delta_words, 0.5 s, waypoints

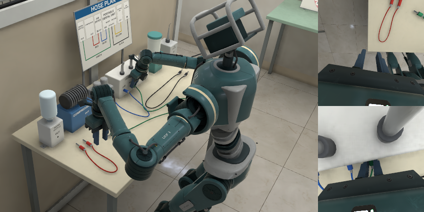R -48 1129 1789, -29 94 19, 54 -1 84, 14. L -141 953 1117, -3 100 4, 68 -1 73, 31. Base. Camera 1977, 5 57 82, 100 -8 0

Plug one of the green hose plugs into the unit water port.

R right 2 near 1 ccw 1 open 17 L left 3 down 7 away 10 tipaway 1 tipleft 1 B500500500
